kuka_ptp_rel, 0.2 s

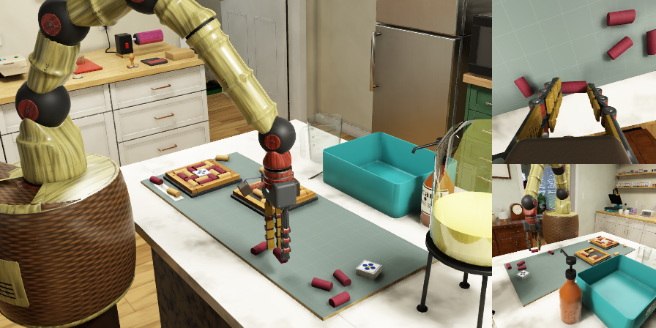R joints 75 26 35 83 0 35 -38, 179 -574 84, 0 0 -100, -61 -79 0, 44. Torso joints 385. Base. Camera -879 -1191 832, 76 51 -40, 54 -84 -5

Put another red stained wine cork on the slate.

PTP_REL {A1 -3.63, A2 -2.37, A3 0.87, A4 2.64, A5 0.23, A6 -1.06, A7 1.83}
GRIP(40.3)
